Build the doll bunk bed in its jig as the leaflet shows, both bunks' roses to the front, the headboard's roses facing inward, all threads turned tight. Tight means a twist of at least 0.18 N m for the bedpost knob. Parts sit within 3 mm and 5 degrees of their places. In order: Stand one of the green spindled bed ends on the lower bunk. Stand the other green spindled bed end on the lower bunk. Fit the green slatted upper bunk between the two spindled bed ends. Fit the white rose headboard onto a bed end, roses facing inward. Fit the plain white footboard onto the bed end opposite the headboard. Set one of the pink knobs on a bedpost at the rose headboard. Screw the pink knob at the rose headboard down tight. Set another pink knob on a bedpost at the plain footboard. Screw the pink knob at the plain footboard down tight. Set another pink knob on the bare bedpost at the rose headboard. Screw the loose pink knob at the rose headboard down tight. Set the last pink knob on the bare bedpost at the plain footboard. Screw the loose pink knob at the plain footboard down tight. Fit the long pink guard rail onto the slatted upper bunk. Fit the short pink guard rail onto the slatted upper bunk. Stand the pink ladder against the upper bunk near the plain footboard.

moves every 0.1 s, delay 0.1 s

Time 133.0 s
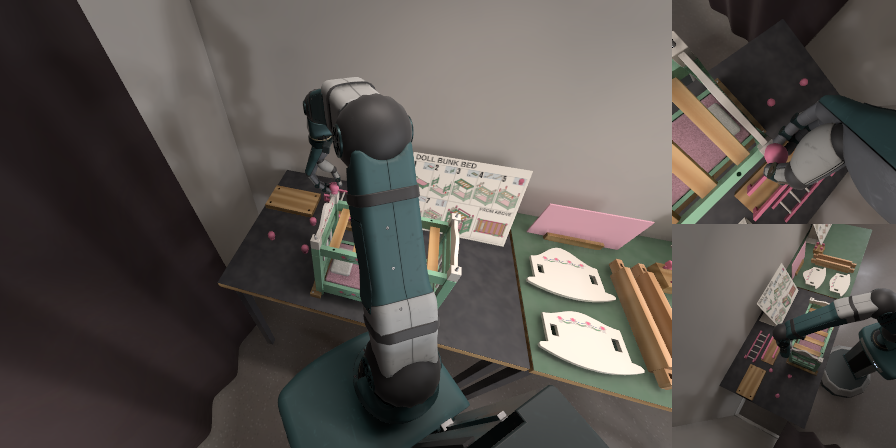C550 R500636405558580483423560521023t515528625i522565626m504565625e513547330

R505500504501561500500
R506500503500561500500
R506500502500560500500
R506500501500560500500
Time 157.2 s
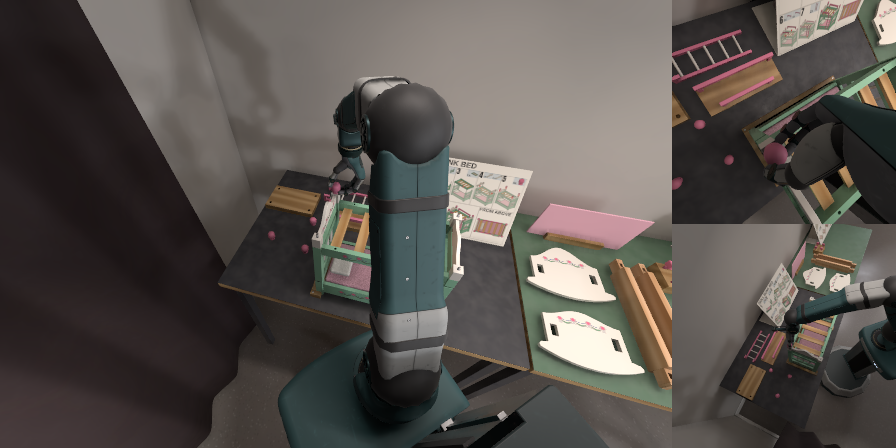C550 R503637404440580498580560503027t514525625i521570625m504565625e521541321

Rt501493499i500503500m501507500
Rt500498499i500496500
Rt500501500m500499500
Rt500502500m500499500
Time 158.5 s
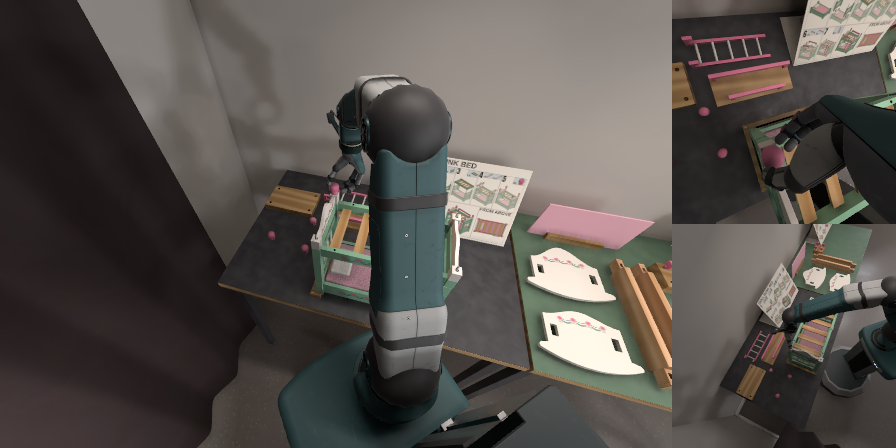C550 R503636405444580479575560528032t515523624i521569625m504571625e521541323

R496500504500445500500t500499500i500502500m500500501
R495500503501448500500m500501500
R497500502501467500500
R499500501500487500500
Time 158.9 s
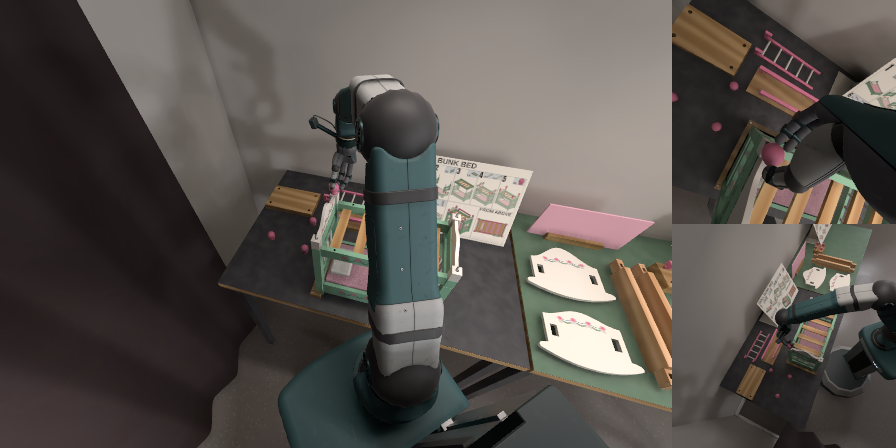C550 R502636405473580447536560571032t515523624i521571625m504571625e520545328

hold
hold
R500501500500502500500t500504500i500495500m500496500
R500502500
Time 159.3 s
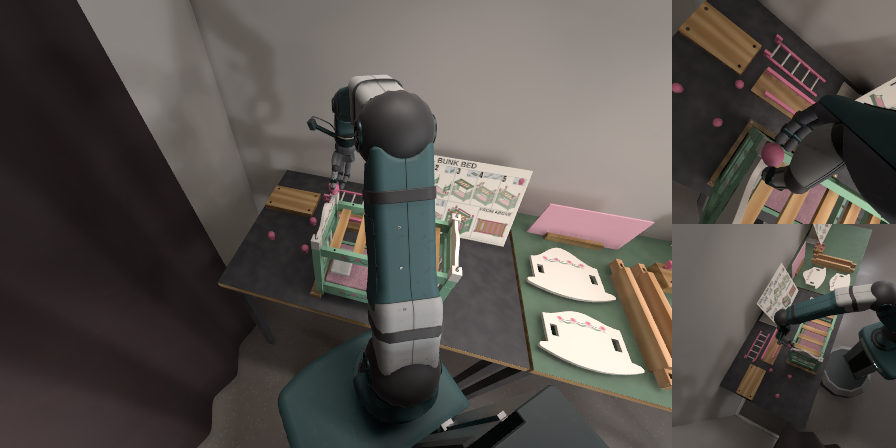C550 R502636405475580445533560573033t515523624i521571625m504571625e520546329

R500503499500503500500i500495500m500496500
R500503499500506500500t500498500i499500500m500496500
R501502499500515500500i500501500m500496500
R502500499500523500500m500496500
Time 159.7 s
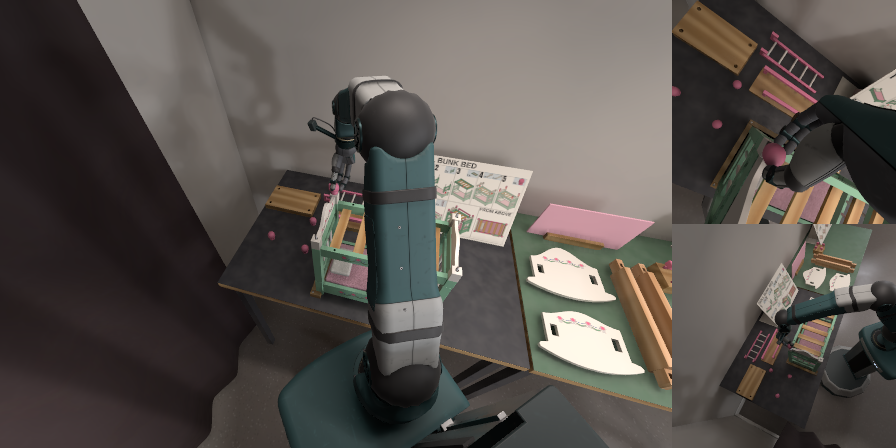C550 R502637405471580447538560570028t515524624i521567626m504565625e520546329

R503499499500525500500m500495500
R503500498500524500500m500495500
R502500498500523500500m500495500
R501500498500522500500t500501500i500499500m500501500
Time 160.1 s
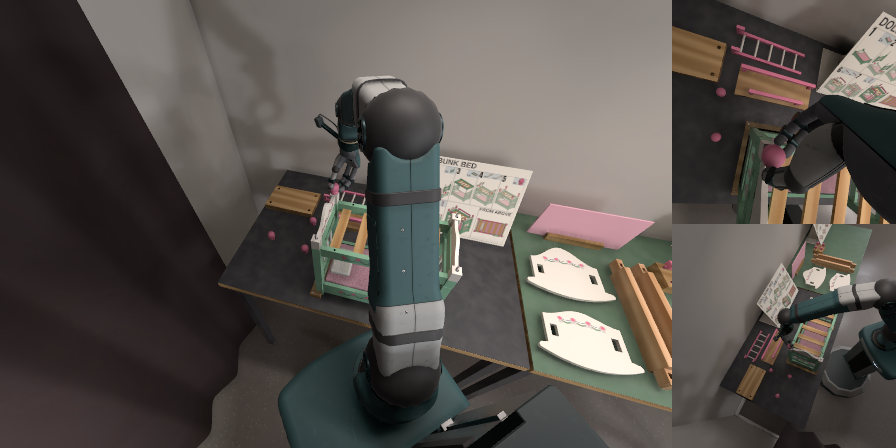C550 R503637405456580458558560555027t515523624i521568626m504560625e521544327

R501500498500522500500t501509499i500494499m500499499
R501500498500521500500t501514497i500491498m500497498
R501500499500514500500
Rt503514497i499493498m500496498
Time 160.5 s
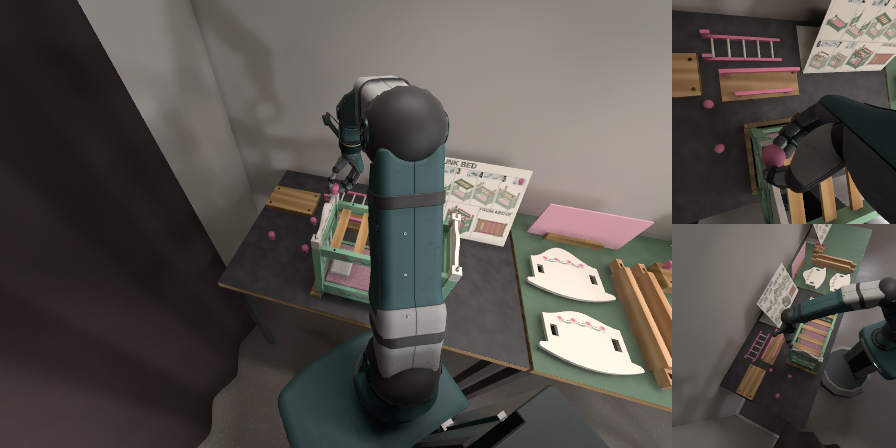C550 R503637405445580476573560532023t514525624i522564625m504560625e521542324

Rt504516496i499491497m500495498
Rt504518495i499490496
R500501501500501500500t505522494i499488496m501495498
R501501501500511500500
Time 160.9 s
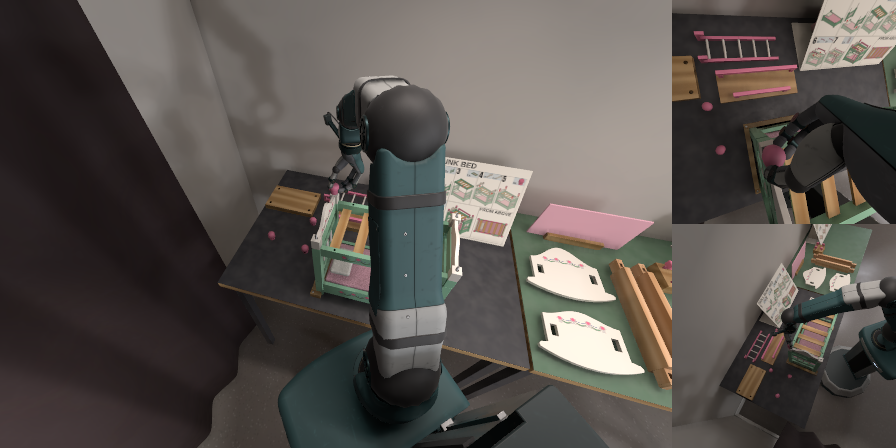C550 R503637405444580477574560530021t513525624i521564625m504558624e521542324

R501501500500521500500
R501501499500529500500
R501501498500533500500
R501501497500535500500
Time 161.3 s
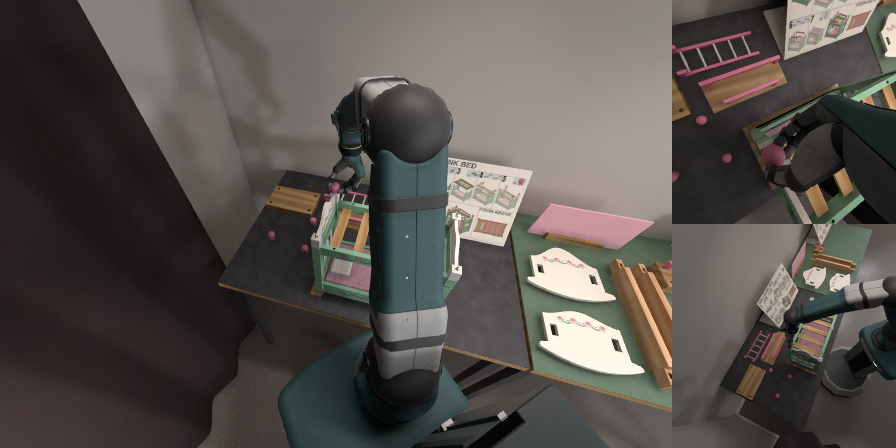C550 R503637405440580496580560505021t514525624i521564625m504558624e521541322

R500501497500533500500
R500501499500521500500
hold
hold
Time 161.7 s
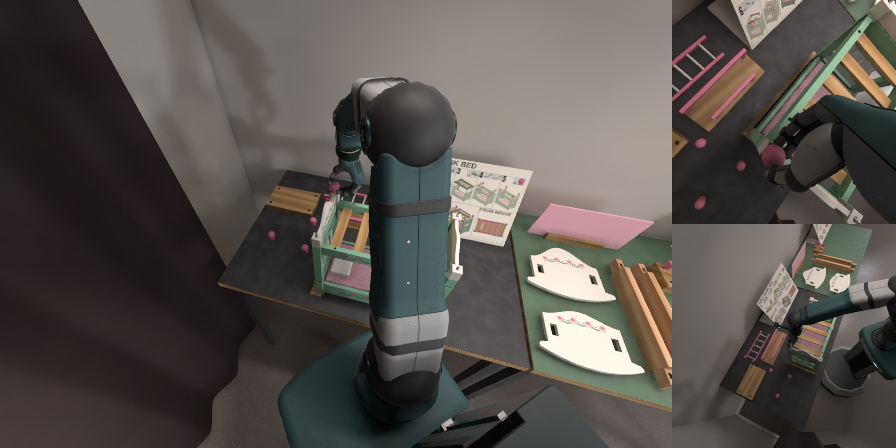C550 R503637404443580519576560476021t514526624i521564625m504558624e521539319

R501501502499500500500
hold
R501501501500500500500
hold
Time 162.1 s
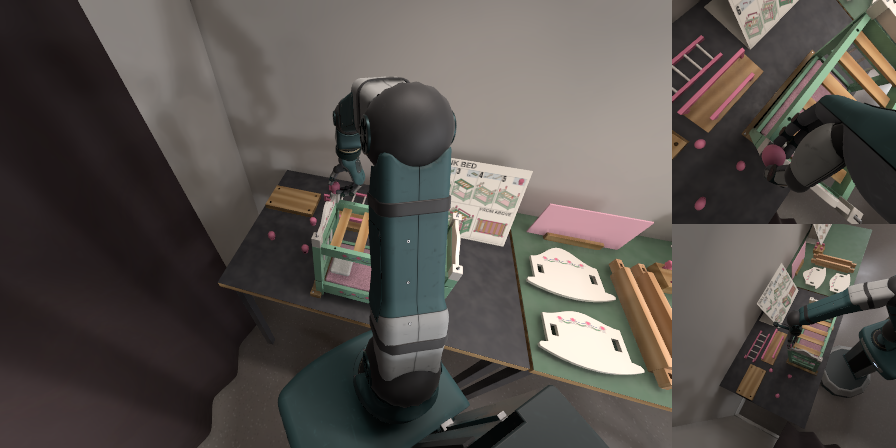C550 R503637404443580519576560475021t514526624i521564625m504558624e521539319

hold
R500501501500511500500
R500501500500522500500
R499501499500529500500
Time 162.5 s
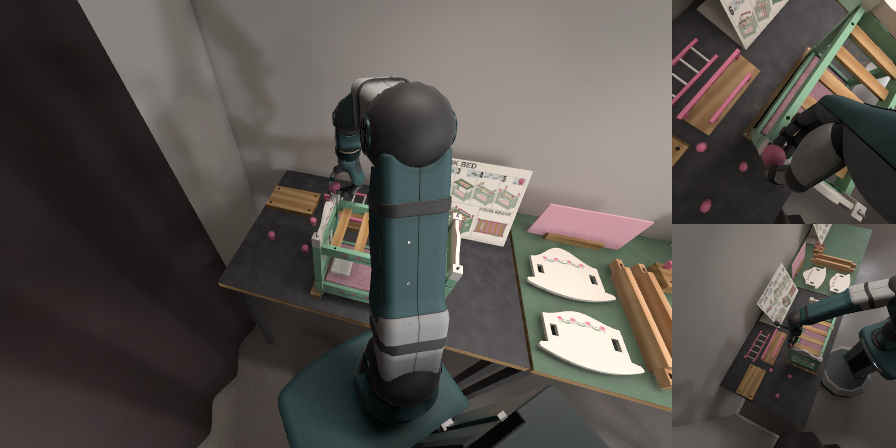C550 R503637404445580525573560468021t514526624i521564625m504558624e521539319

R499501498500532500500t506521494m500496499
R499501498499533500500
R499501498499531500500
R500501500500520500500
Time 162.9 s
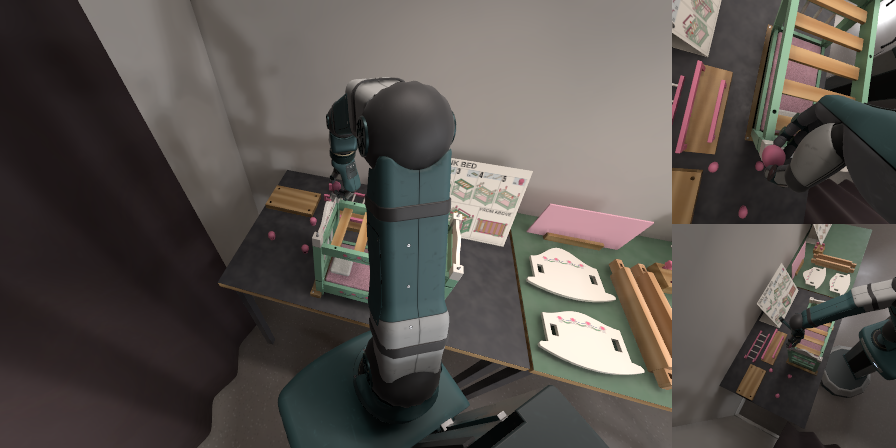C550 R503637404461580546551560439021t513526624i521564625m504559624e520538317

R501501501500508500500
hold
Rt507520494i500490497
Rt507514496i500494498m500498499
Rt505509498i500497499m500499500
Rt501503500i500499500
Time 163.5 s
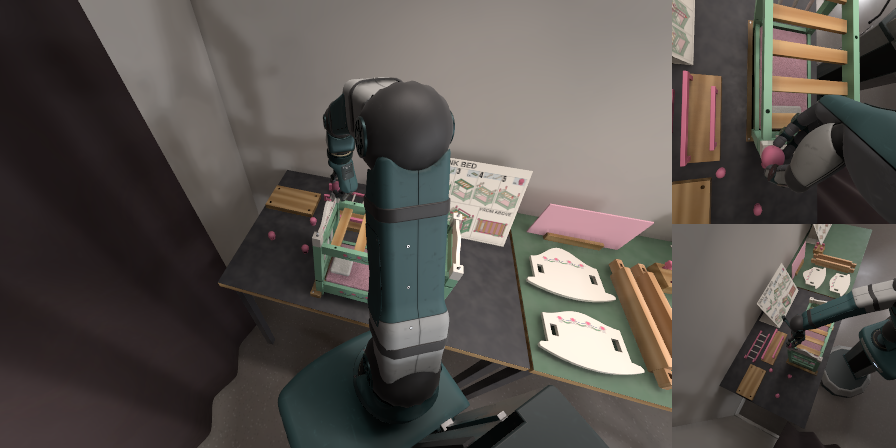C550 R503636404467580551543560433022t513525624i521564625m504559625e519538317

Rt499499500i500501500m500501500
Rt500497500i500503500m500503500
Rt501496500i500505500m500505500
Rt502493500i500508501m500515500
Rt502494500m501516499
R500500500t501499500i500505500m500511499
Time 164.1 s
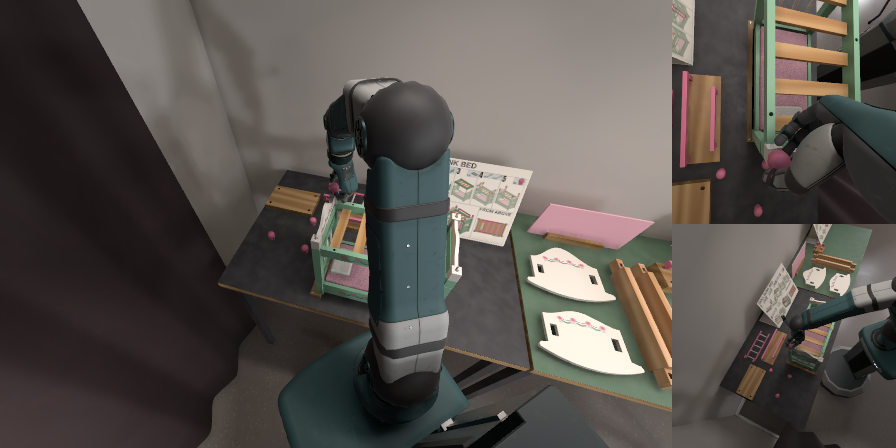C550 R503637404467580551543560433033t513520624i521569625m504567625e519538317

Rm500503500
Rt501502500m500498501
hold
hold
R499499499500497500500t500502500
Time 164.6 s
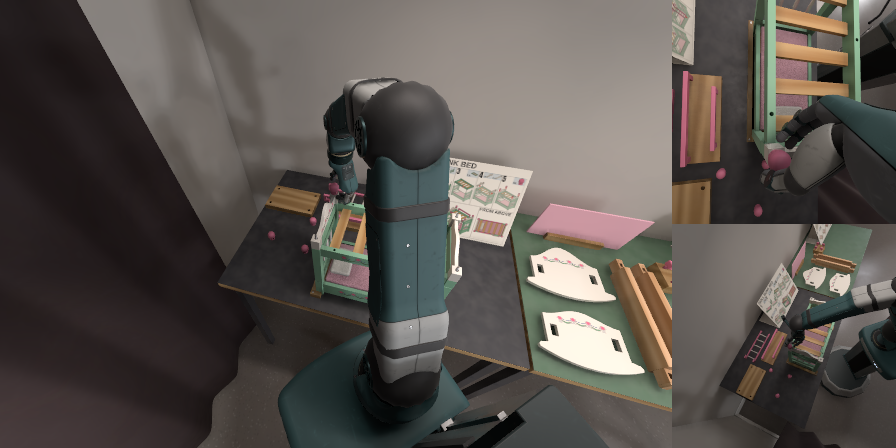C550 R503637404467580551543560433041t515519624i521574625m504575625e519538317

R498498499500493500500t501509499i500495499m500498499
R499498500500482500500t500503500i500499500m500499500
R502498502500471500500t501510498i500494499m500496499
R503498504500461500500t500501500i500500501m500500501
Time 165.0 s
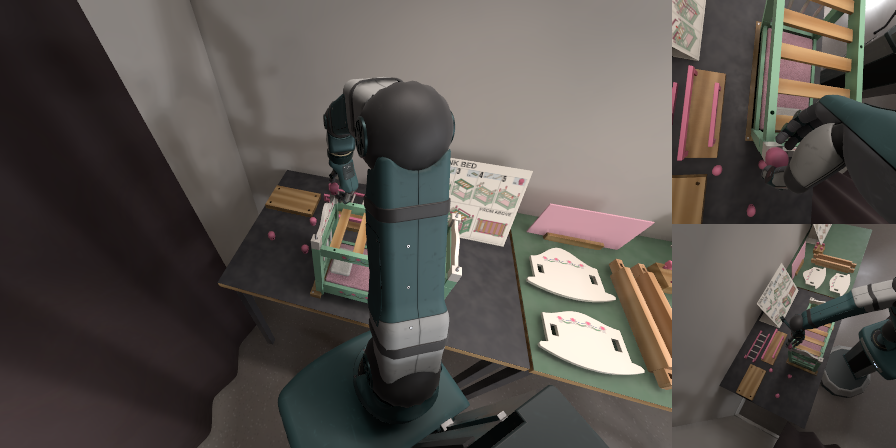C550 R503636404461580546551560439034t516524624i521571625m504573625e520538316

R503499504500455500500t500509499i500495500m500497500
R502500504500453500500t501515496i500491498m500495499
R501500505500453500500t499495501i500501500m500499500
R500501505500453500500t498491502i500505501
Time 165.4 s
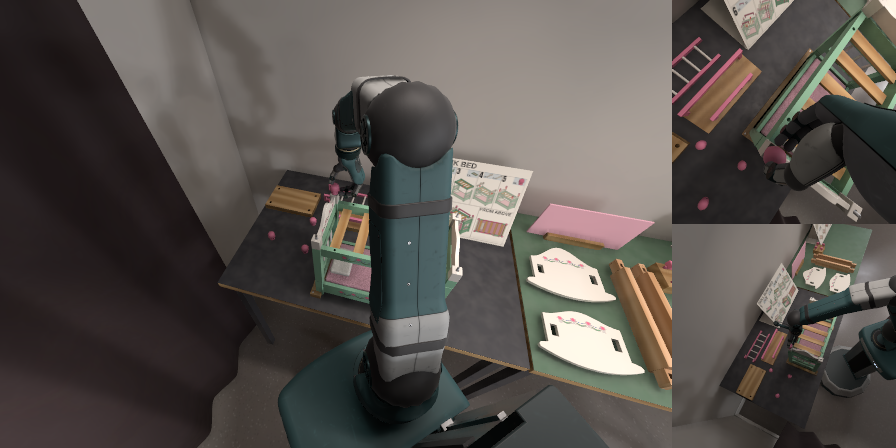C550 R503636404442580516577560480023t517530623i521566624m504570625e521539319

R499502505500452500500t497490502i500506502
R498501505500453500500t499495501i500502501
R498500504500456500500t500500499
R499500502500471500500t500502499
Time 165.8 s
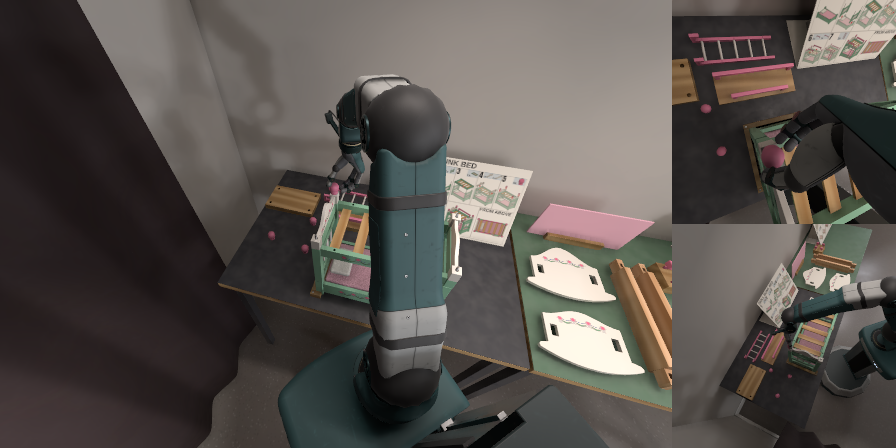C550 R503636405445580475573560533036t515521625i521571626m504571625e521542324

hold
hold
hold
R496501501t500504500i500493499m500495500
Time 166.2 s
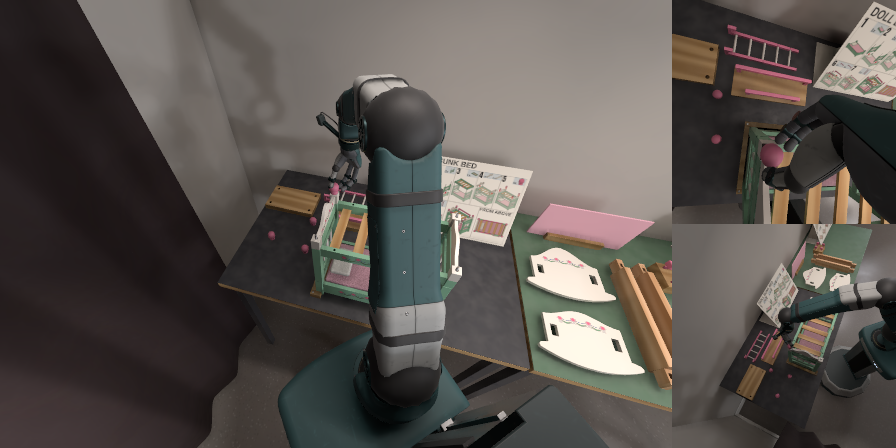C550 R503636405453580462562560550034t515523624i521571626m504571625e521543326

R494502502
R495503502500502500500i500494500m500495500
R498502500501506500500t500500501i500501500m500495500
R501501498501514500500i500499500m499500500
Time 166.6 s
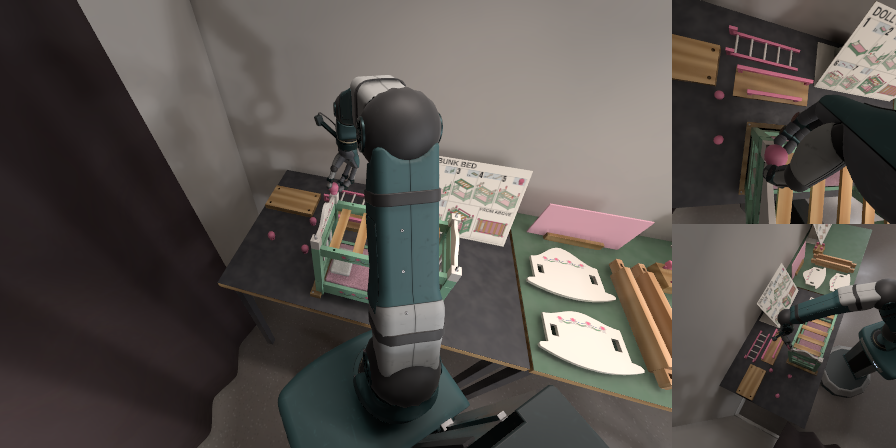C550 R501637405453580462563560549026t515525624i521566626m504566625e520544326

R502501497500522500500t501509498i500494498m500498499
R501501497500524500500t502514496i500491497m500496498
R501500498500523500500i500491497
R501500498500522500500t501515496i499491498m500494498
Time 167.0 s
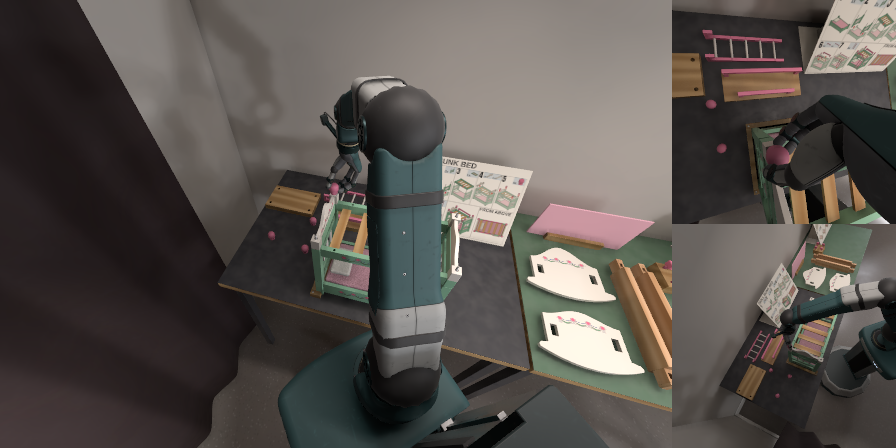C550 R501637405445580477573560532024t515526624i521564625m504566625e521542324

R501500498500522500500t502516496i499490498m501493498
R500500498500522500500i499489497
R500500498499520500500t503518495
R500500499499513500500m500493498
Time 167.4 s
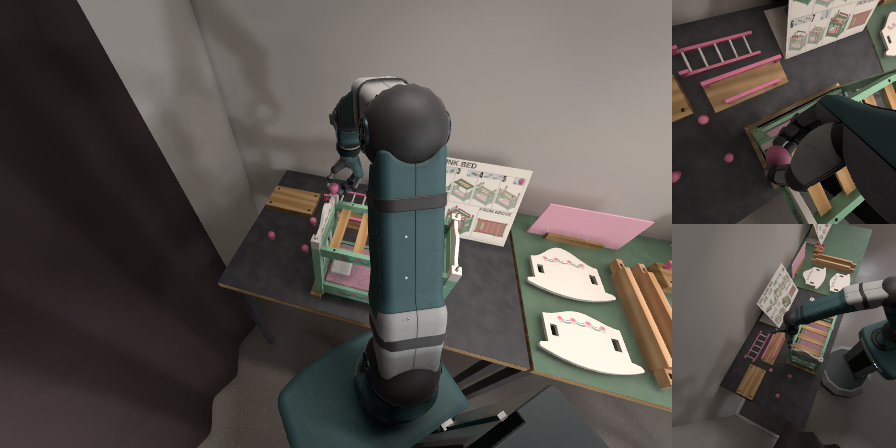C550 R502637405440580496580560507024t514526624i522564625m504565625e521541322

Rm500492498
Rt503519494i499488496
Rt503520494
R499500500501501500500
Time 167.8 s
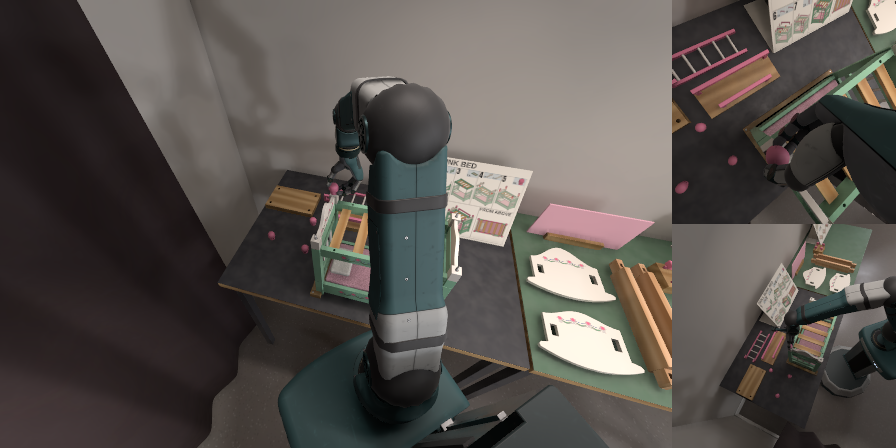C550 R502637405440580502580560497023t514526624i521564625m503565625e521541321

R499500498501511500500t503521494i499487496m501492497
R499500497500522500500t503522494
R499500496500529500500t503523493i499486495
R498500496500532500500
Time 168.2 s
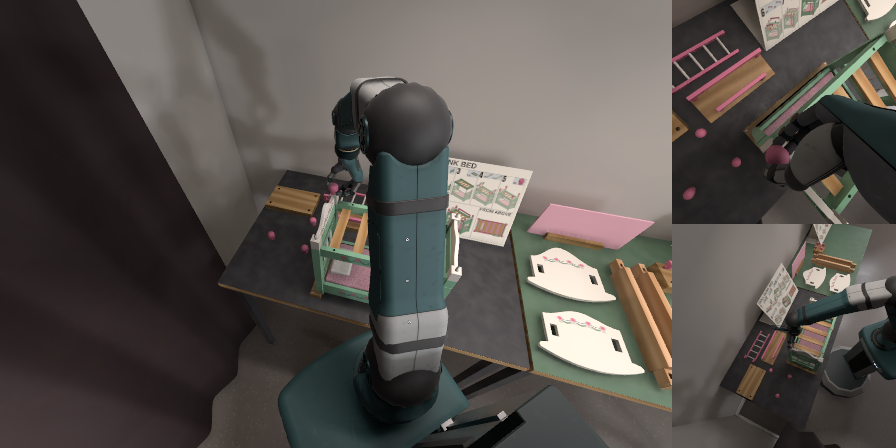C550 R502637405441580511578560485023t515527624i522564625m504565625e520540320

R498500496500533500500m501491497
R498500496500531500500
R498500498500521500500
Rt509522493
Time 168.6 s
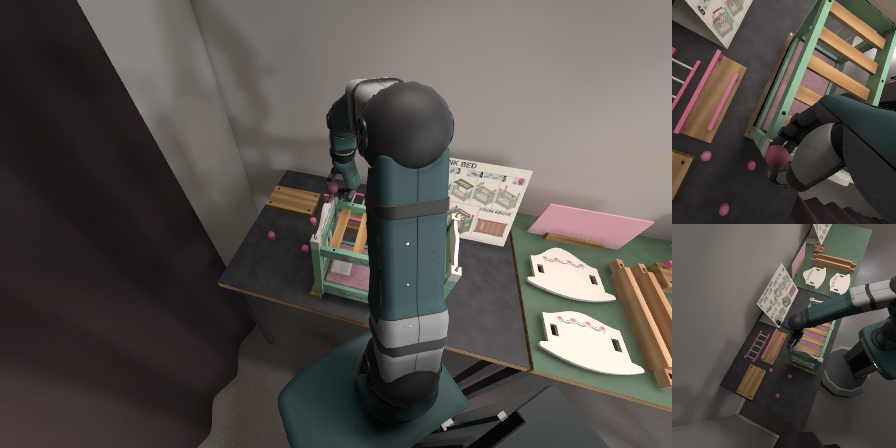C550 R501637404452580536564560452023t510527624i522563625m505566625e520539317

hold
Rt512522493m499489496
R499500500500502500500
R498500499500512500500
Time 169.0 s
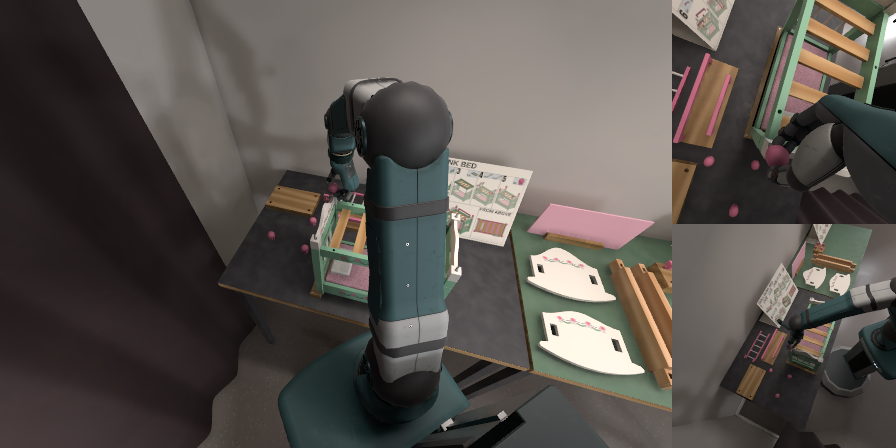C550 R501637404455580539560560448023t510527624i522563625m505566625e519539317

R497500498500522500500
R496500497501527500500t513522493i498485494m501492497
R497500498500526500500
R497500498500518500500
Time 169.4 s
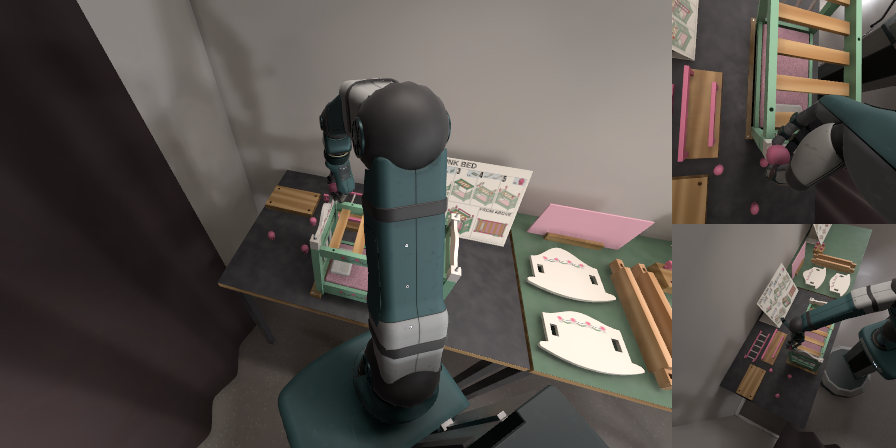C550 R501637404468580551542560432022t514527624i523563625m504564624e518538317

hold
Rt500520494m501493499
R499499500t495518495
Rt496513496i498490497m501495499
Rt499504499i499497499m500498499
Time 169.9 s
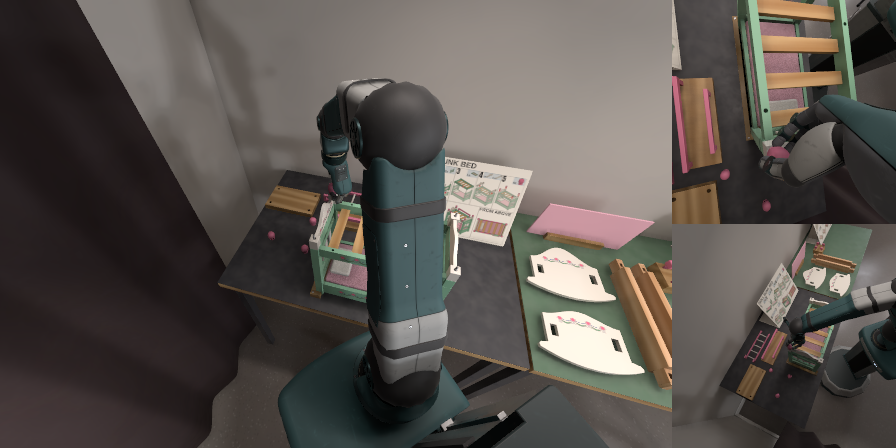C550 R501637404474580554535560428018t524530624i522562625m504563624e518538317

Rt500499500i500501500m500501500
Rt500497500i501503500m500503500
Rt500495500i501505500m500505500
Rt495490500i500509500m500510501
Rt492491500i499510500m500508501
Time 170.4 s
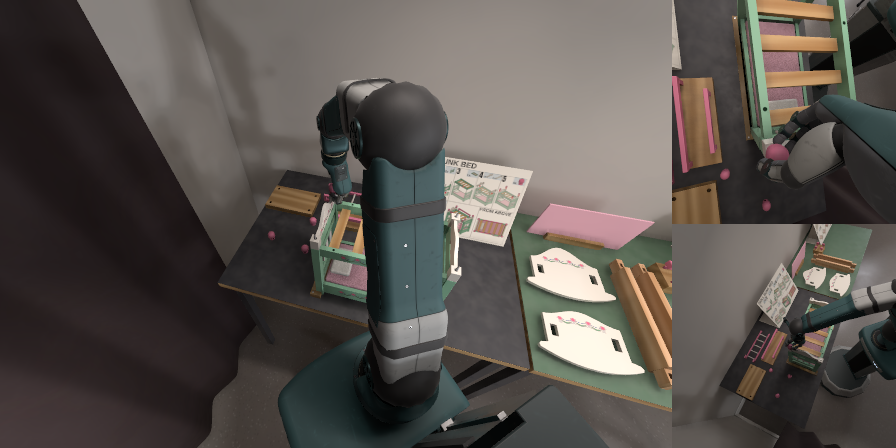C550 R501637404474580554535560428027t524526624i523567625m504568624e518538317

Rt493495500i499506500
Ri498505500m500505501
Rt498500501i498505501
hold
Rt499500500i499505501m500505502
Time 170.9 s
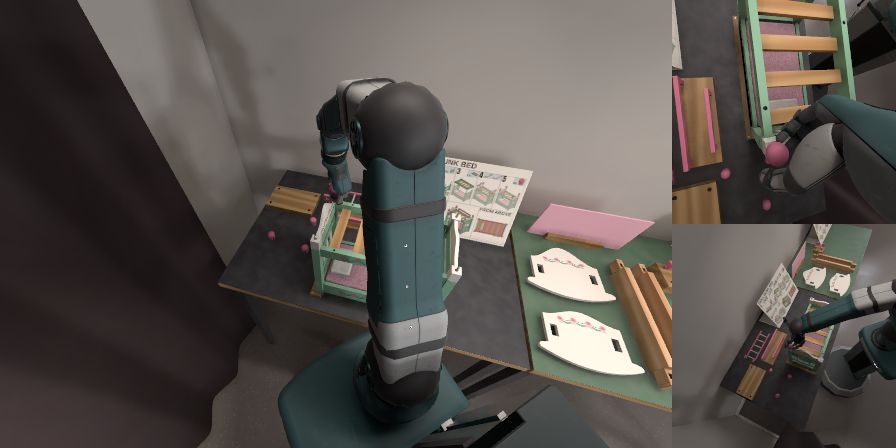C550 R501637404474580555534560428039t516519624i521573625m504573624e518538317

hold
Ri500505501m501505502
hold
Ri501503501m500502501
R501502500500497500500t500506500i501497500m500499500
R503501500500492500500t500514498i500492499m500496499
R504500502500482500500t501522495i500487497m500493498
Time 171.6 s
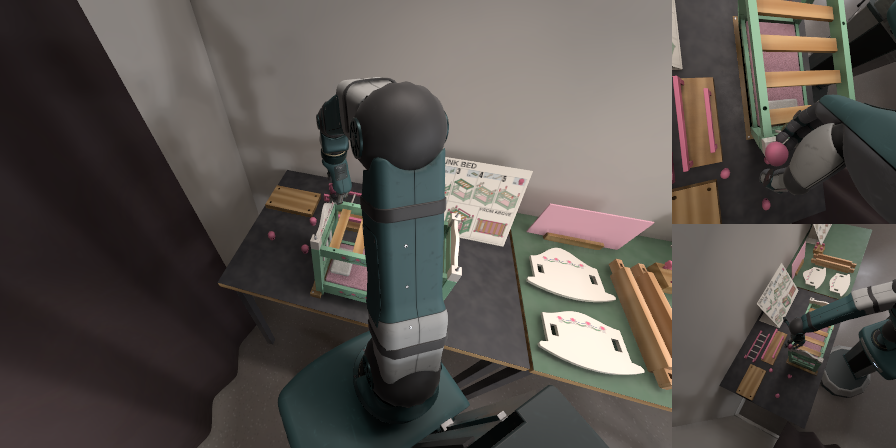C550 R501637404473580554535560429038t516520624i521572625m504573625e518538317

R503498503500471500500t501520495i500487497m500492498
R503498503500460500500t499493502i500503501m500502501
R504498504500452500500t499490502
R503498505500448500500t499490501i500503500m500503501
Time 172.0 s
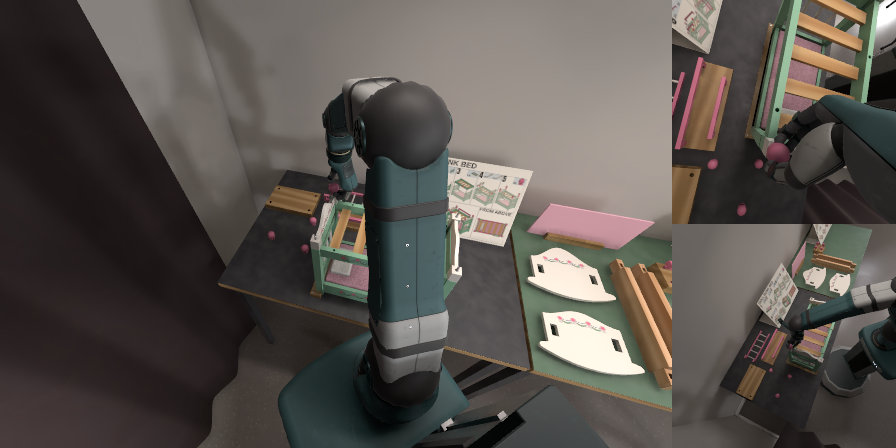C550 R501636404455580540560560447025t516529624i521569625m504569625e519538317

R501500506500448500500t500496500i500501500
R500501505500447500500t500501500
R500500505501447500500m500499500
R499500505501448500500
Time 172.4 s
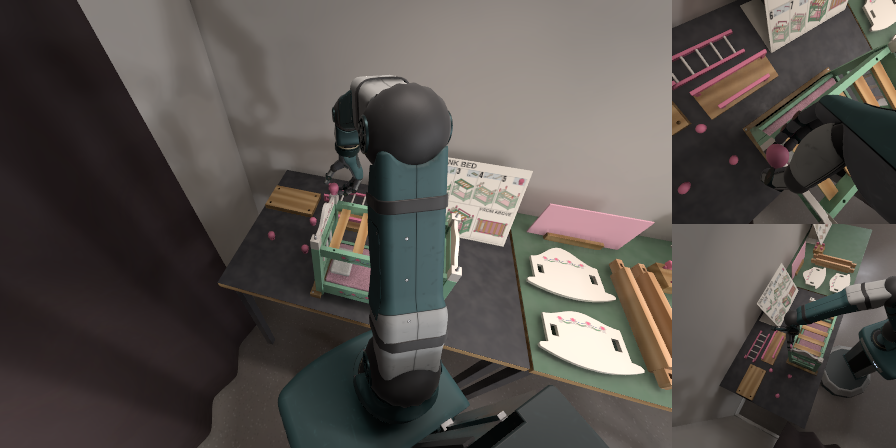C550 R501636405440580498580560502036t515521625i521571626m504571625e521541321

R498500505500451500500
R498500503500468500500
R499500501
hold
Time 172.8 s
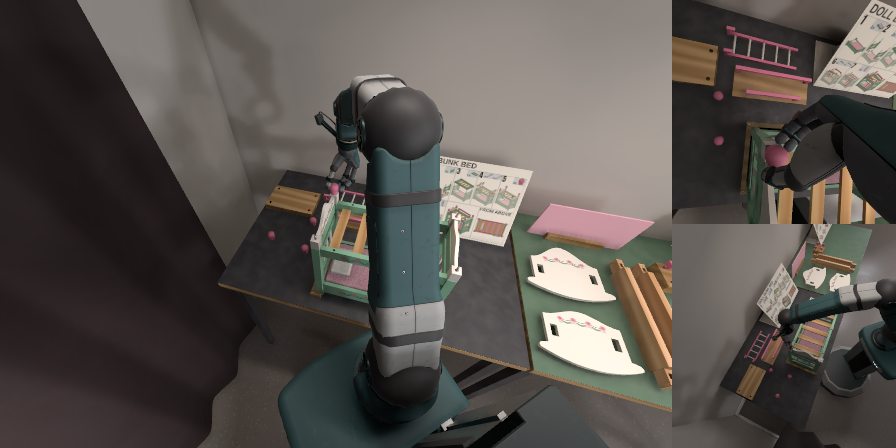C550 R501636405452580463563560548034t515523625i521571626m504570625e520544326

hold
R500501500t500506500i500494500m500495500
R501502499500501500500
R501503499500503500500t500506500i500494500m500495500
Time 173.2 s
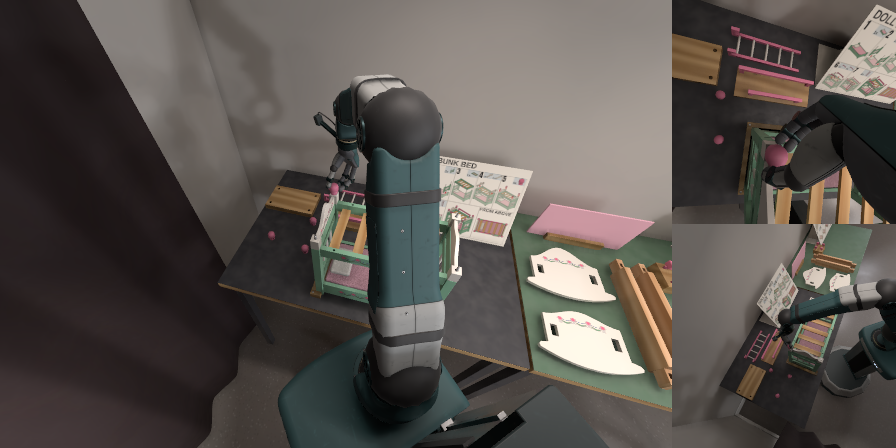C550 R501636405454580462561560551031t515524625i521570626m504569625e520544326

R501502499500507500500t500501500i500499500
R501502498500515500500t501510497i500494498m500498499
R501501497500522500500t502519494i500489496m500496498
R501500497500524500500t503526491i499485495m500494497
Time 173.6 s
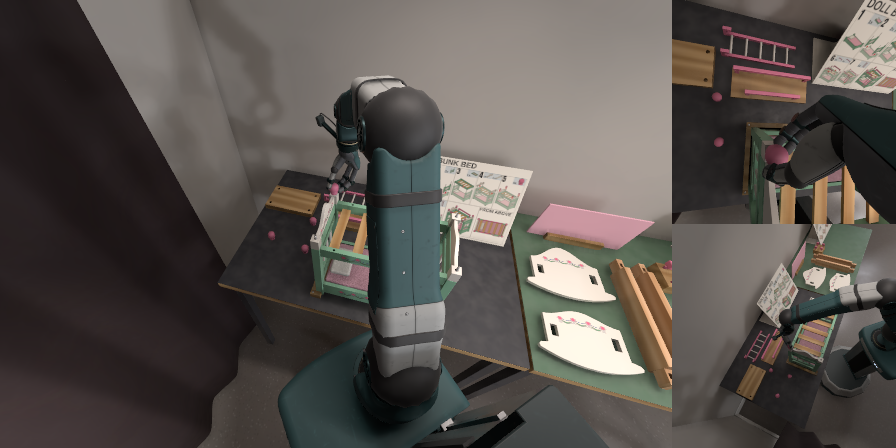C550 R502637405450580467567560544025t515526625i521566626m504565626e521543325

R501500498500523500500t503524492i499486496m500493497
R501500498500522500500m500492497
R501500498500522500500
R500500497499522500500
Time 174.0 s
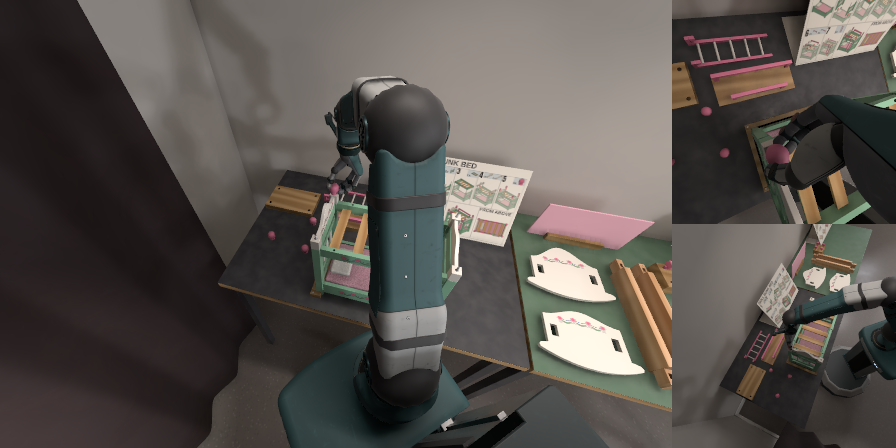C550 R502637405442580484577560522023t514528624i522565625m504566625e521541322

R500500497499520500500
R500500498499513500500t509524492
hold
R500500499500501500500
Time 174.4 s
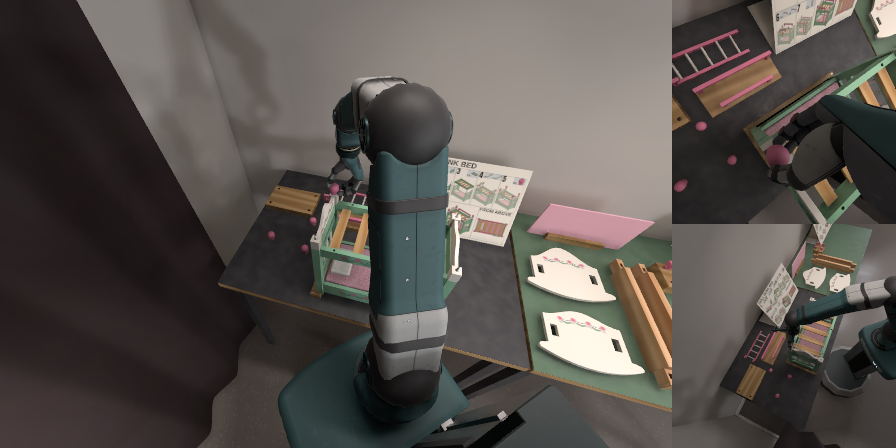C550 R502637404440580501580560498023t510528624i522564625m504567625e521540321

Rt512524492
hold
R499500499499502500500
R499500497499511500500
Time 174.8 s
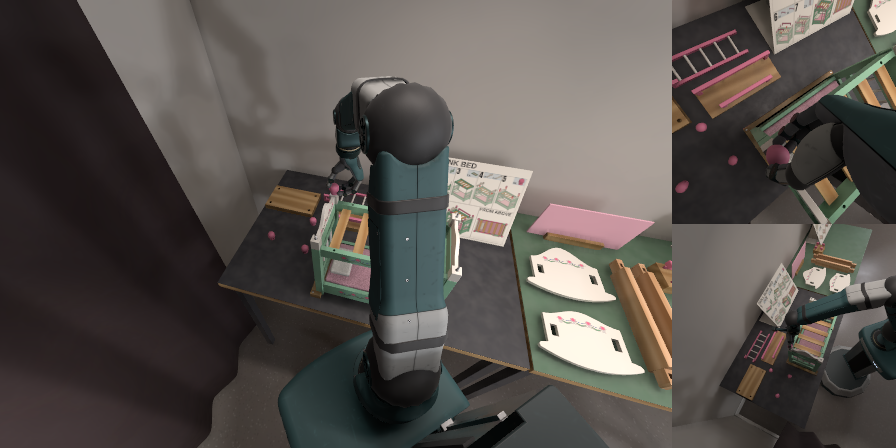C550 R502637404440580502580560498023t512528624i522564625m504567625e521540320

R499500496500522500500
R498500495500528500500
R498500495499528500500
R498501496499518500500t508524492i497486495
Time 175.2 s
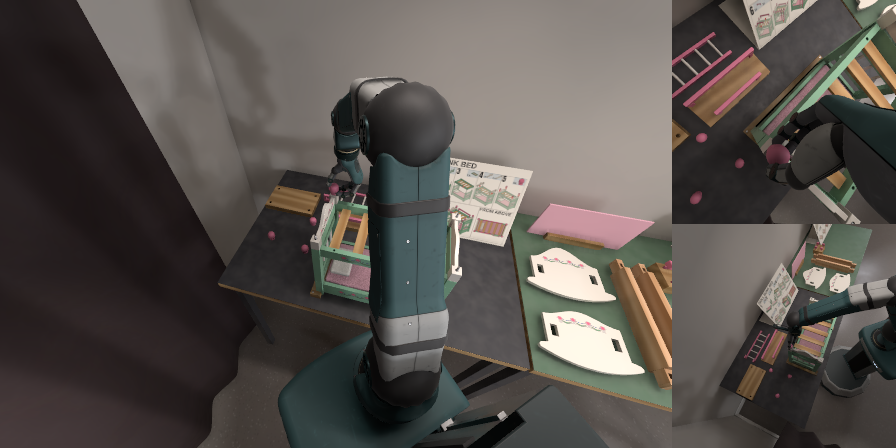C550 R501637404442580517577560478022t514528624i523564626m503566625e520539319

hold
hold
Rt502523492
R499501499500501500500t501518495i499490497m501494499
Rt500506499i500497499m500498500
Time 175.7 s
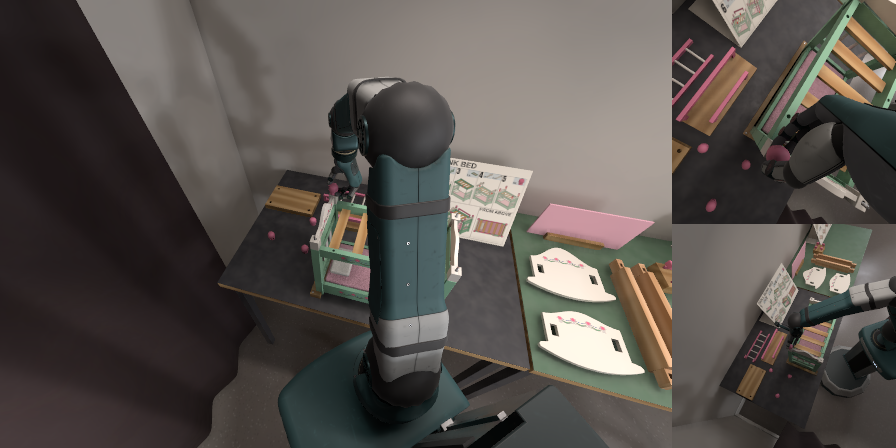C550 R501637404445580526572560466022t519528624i522564625m503566625e520539318

Rt500499500i500501500m500501500
Rt500497500i500503500m500504500
Rt500495500i500505500m500506500
Rt498492500i499508500m500506501
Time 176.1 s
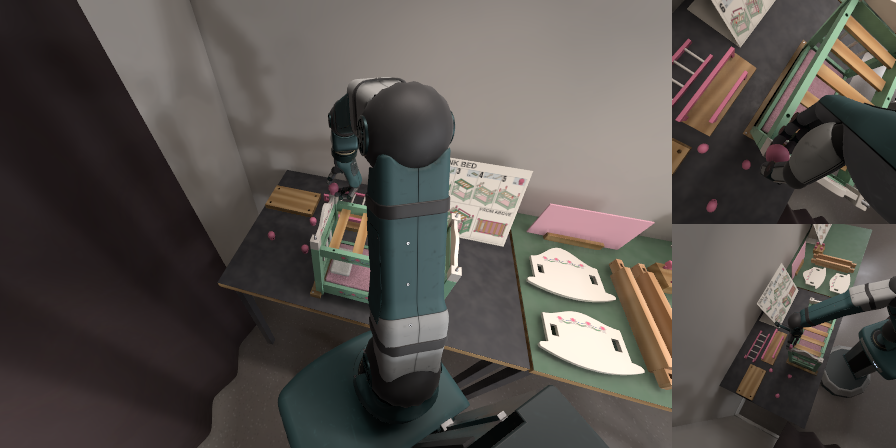C550 R501637404446580526572560466026t519526625i522566626m503567625e520539318

Rt497495500i499509500
Ri499506500
Rt498500500i500501500m501503501
Ri500498500
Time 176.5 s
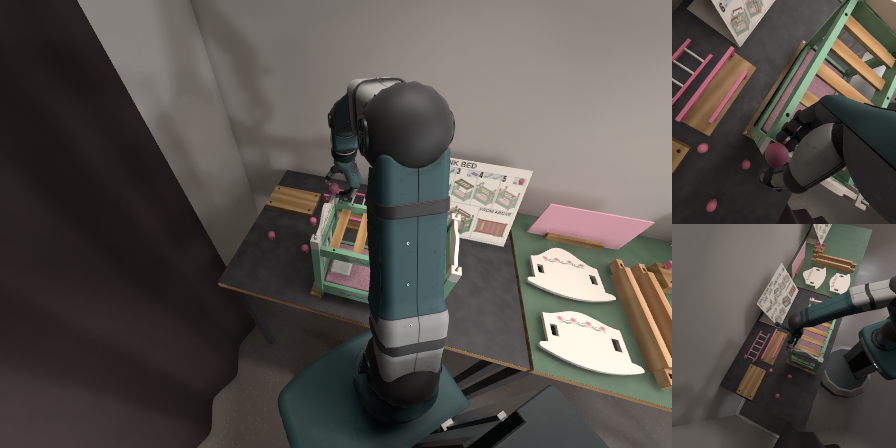C550 R501637404446580526572560466039t516520625i521575625m504571625e520539318

Rm501504501
hold
Rm500504500
Rm500505500
hold
R500498500t499498500i500502500m499506501
R499487500500499500500m499506501
R496475501501496500500m500502501
